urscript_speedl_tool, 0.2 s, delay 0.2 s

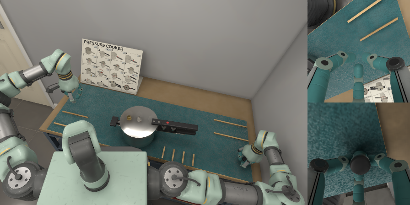R 547 939 407, 0 100 0, 44 0 -90, 15, tips 0 -18 146, 16 13 146, -8 4 141. L -355 749 638, 0 100 0, -96 0 27, 13, tips 0 15 147, 12 -7 146, -13 -8 147. Base. Camera 976, 5 76 64, 100 -7 0

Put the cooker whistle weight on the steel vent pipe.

speedl(in_tool([-0.147, -0.128, -0.150, 0.00, 0.00, 0.00]), a=5) # right
rq_move(254) # right
set_thumb([0.000, 0.024, -0.015]) # right
set_index([-0.024, -0.018, -0.022]) # right
set_middle([0.023, -0.012, -0.020]) # right
speedl(in_tool([0.000, 0.000, 0.000, 0.00, 0.00, 0.00]), a=5) # left
rq_move(231) # left
set_thumb([0.000, 0.000, 0.000]) # left
set_index([0.000, 0.000, 0.000]) # left
set_middle([0.000, 0.000, 0.000]) # left
set_base([0.000, 0.000, 0.00])
